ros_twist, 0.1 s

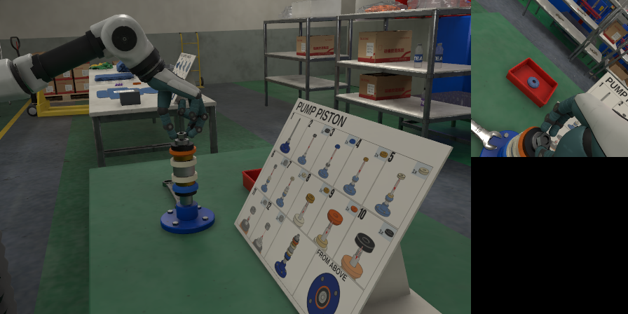R 579 -465 1006, -1 0 -100, 100 2 -1, 21, tips 17 29 124, 24 64 124, 7 65 124, -10 42 56, -22 42 51. Base. Camera 333 -1316 1209, 38 88 -29, 91 -40 -4

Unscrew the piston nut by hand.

twist: {linear: {x: 0.000, y: 0.003, z: 0.004}, angular: {x: 0.02, y: 0.02, z: -1.95}}
gripper: {position: 0.022}
thumb: {thumb_x: 0.000, thumb_y: 0.000, thumb_z: 0.000}
index: {index_x: 0.000, index_y: 0.014, index_z: 0.005}
middle: {middle_x: 0.000, middle_y: 0.000, middle_z: 0.000}
ring: {ring_x: 0.001, ring_y: -0.005, ring_z: 0.021}
little: {little_x: 0.000, little_y: -0.013, little_z: 0.027}
cmd_vel: {linear: {x: 0.000, y: 0.000}, angular: {z: 0.00}}
